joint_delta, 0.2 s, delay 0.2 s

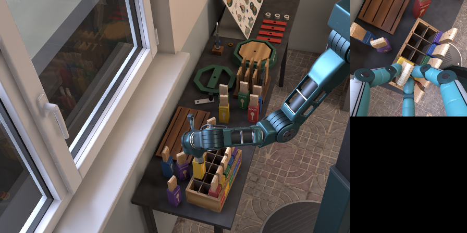R joints -88 32 82 -45 -91 -152, 220 458 246, 31 -24 -92, -74 -67 -8, 14, tips 0 -20 153, 11 7 151, -11 6 151. Torso joints 795. Base. Camera -703 859 1527, 64 -23 -73, -42 -90 -9

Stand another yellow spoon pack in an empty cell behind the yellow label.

R502497495505504511486t500518491i496489496m504489496 B500500500
